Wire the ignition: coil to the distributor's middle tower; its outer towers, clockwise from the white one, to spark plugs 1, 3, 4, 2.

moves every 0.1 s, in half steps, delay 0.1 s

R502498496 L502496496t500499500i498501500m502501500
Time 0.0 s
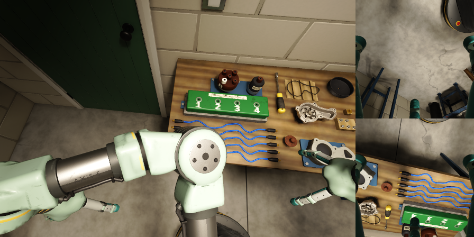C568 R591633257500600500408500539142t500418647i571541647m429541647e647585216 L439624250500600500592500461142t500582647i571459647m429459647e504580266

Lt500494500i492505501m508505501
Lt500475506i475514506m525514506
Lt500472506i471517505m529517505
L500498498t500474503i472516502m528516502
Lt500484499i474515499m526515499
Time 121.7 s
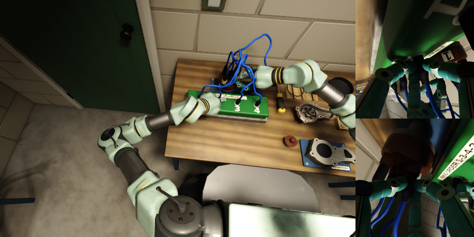C568 R561665362432565534451494413005t500479642i505503647m496504646e650637293 L542675342559566547433506574005t500521643i505498647m496497647e443652290

Rt500532480i457475444m542474445 Lt500472484i461522454m540524454
Rt500528485i460477454m539476455 Lt500470483i459523451m541525451
Rt500529483i459477451m540475452 Lt500467479i457524444m543526443
Rt500533479i457475443m542474445 Lt500465476i456524440m544526439
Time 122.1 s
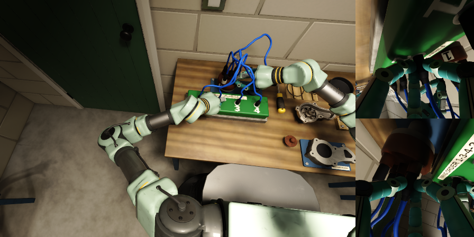C568 R561665362432565533451494413006t500479643i506503647m497504646e650636293 L542675342559566547433507574006t500522643i505498647m496497647e443651290

Rt500535476i456475439m543474441
Rt500519489i464480462m534479463
Rt500484500i497499497m501498498 Lm543526440
Rt500478499i501502499m497500500 Lt500465477
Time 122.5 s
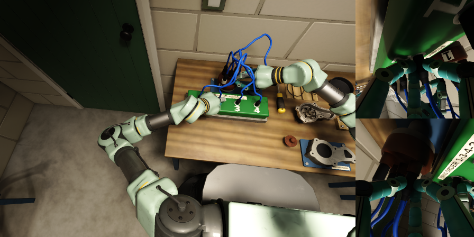C568 R561665362432565533451494413006t500477643i506502647m496503646e650636293 L542675342559566547434507574005t500521643i505498647m496497647e443651290

Rt500476499
Rt500493501
R501498496t500507503i499500500m499500500
Rt500512503m499499500
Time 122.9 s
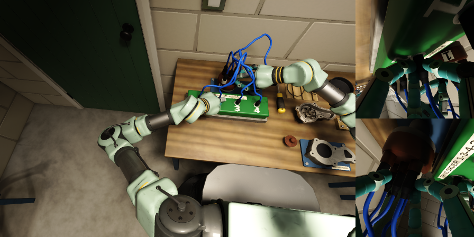C568 R561664362432565534451494413024t500457643i508504647m493505647e650636293 L542675342559566547434507574006t500521643i505498647m496497647e443651290

Rt500509502m499498500
hold
Rt500502500m499497500
Rm500497499
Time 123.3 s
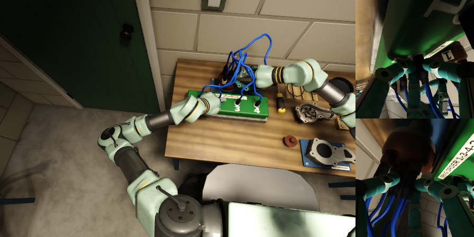C568 R561664362432565534451494413016t500468645i507504647m492504647e650636293 L542675342559566547434507574006t500521643i505498647m496497647e443651290

hold
Rm501498499
Rm502498499
Rm502499499 Lt500481489i465520462m535522462
Rm503499499 Lt500515500i498501498m503503497
Lt500521499i502498500m497499500
Lt500522498
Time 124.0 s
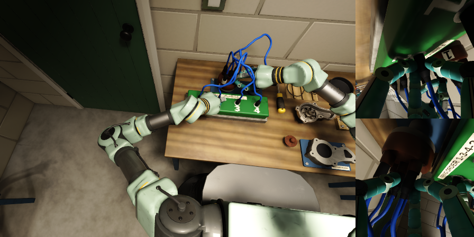C568 R561664362432565534451494413016t500468645i508504647m493504647e650636293 L542674342559565547434507575015t500533643i508499647m495498646e443651291

Lt500508501
Lt500495503
Rm502499498 Lt500491504
L499500496500500500500
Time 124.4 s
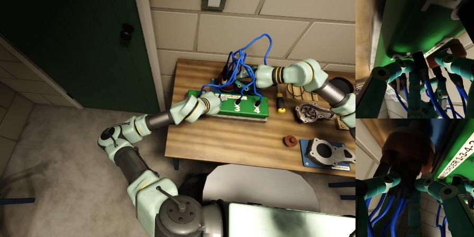C568 R561664362432565534451494413016t500468645i508504647m493504647e650636293 L542674342559566547434506575020t500537645i508496647m493496647e443651291

hold
Rm501499499 Lm501501499
Rm501499500 L501498498
hold
Rm501499501
hold
R503496497 L499494496m502501499
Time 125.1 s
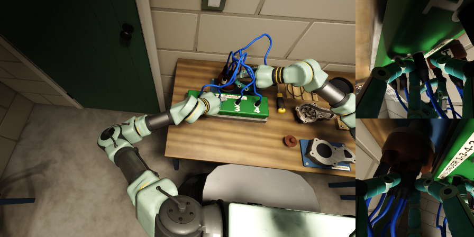C568 R561664362432565534451494413016t500468645i508504647m493504647e650636293 L542674341559566547434506575018t500534646i508496647m493496647e443651290

R514484490m501498499 L487482487m502502499
R531468483m501498498 L473466474e471470492
R551446473m501498497 L455444459m501501500
R567432464m500500498 L440428446
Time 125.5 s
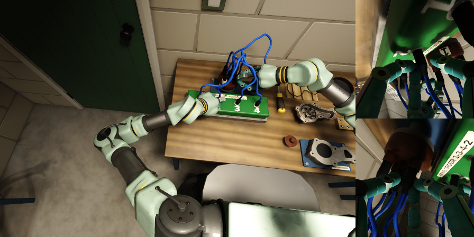C568 R565660360432565534451494413015t500468645i508504647m493503646e655634291 L538670338559566547434507575017t500533646i508496647m493497646e438647289

R575424458t500499500m500501500 L429420440m500499500
R578422457t500498501 L425420441499504502500t500500501
R577422459m500501501 L418426449499512504500
R577424461 L410434461500518506500
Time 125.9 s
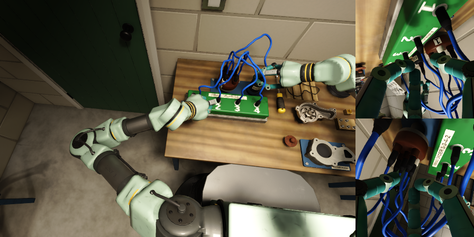C568 R579647352432565534451494413017t500467646i508504647m493503646e666626284 L524656328560566545435506576018t500534647i508496647m493496647e425635280

R579428459498498499500 L403448475499528508500
R581430455499496497500 L401460487499534510500
R584438450499494496500 L407470500499538510500
R588450445500490494500 L420478507499540510500
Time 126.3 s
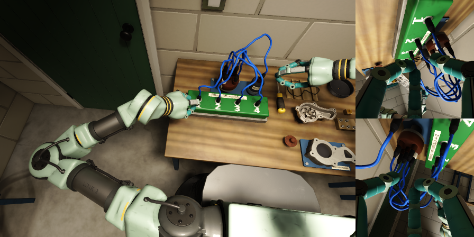C568 R593635345433566533452495412018t500466646i508504647m492504646e676619275 L507649326563570534450503587018t500534647i508496647m493496647e413619266

R588474439499484491500 L435486510500542513500
R588498435499478489500 L448488510500542513500
R584518431499474485500 L461488508500542513500
R581532430499472483500 L475488506500542513500
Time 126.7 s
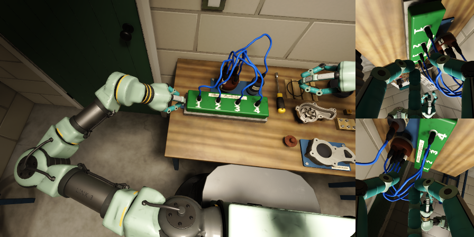C568 R608633333434571525462497407018t500466646i508504647m492504646e684615264 L496647328564575518473500596018t500534647i508496647m493496647e413617266

R579538428498470480500 L488488504500542513500
R577540429498470480500 L497488503500540513500
R571536433498472482500 L501490503498538512500
R562532441499476485500 L504490501499534510500
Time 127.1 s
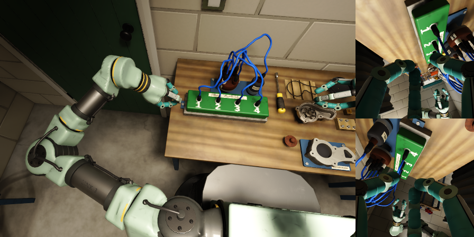C568 R622640321439578513479500402018t500466646i508504647m492504646e690613253 L495645328561579502497499600018t500534647i508496647m493496647e417618274

R548524453500480487500 L504492501499526508500
R535516465499486491500 L502492501500518506500
R520508479
hold
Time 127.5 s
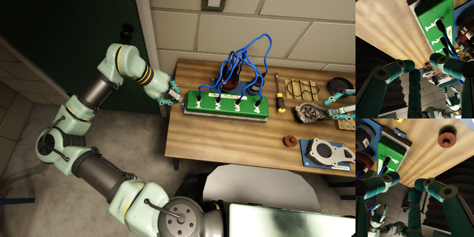C568 R629644314442581507488500401018t500466646i508504647m492504646e692612247 L495644329557582494510500599018t500534647i508496647m493496647e420617280

L501498498500502500500
R499498497501500498500
hold
hold
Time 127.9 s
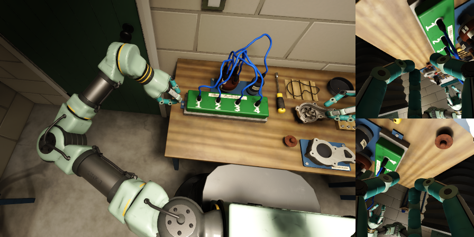C568 R629644313443582507489500401018t500466646i508504647m492504646e692612247 L495644329557582493511500599018t500534647i508496647m493496647e420618280

hold
hold
hold
hold
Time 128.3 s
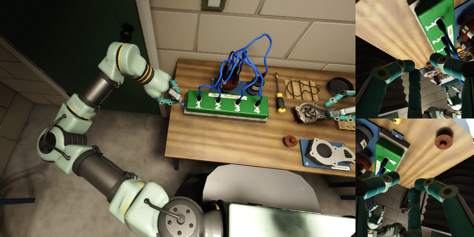C568 R629644313443582507489500401018t500466646i508504647m492504646e692612247 L495644329557582493511500599018t500534647i508496647m493496647e420618280

hold
hold
hold
hold
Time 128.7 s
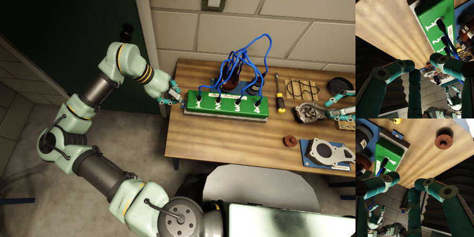C568 R629644314443582507489500401018t500466646i508504647m492504646e692612247 L495644329557582493511500599018t500534647i508496647m493496647e420618280

done
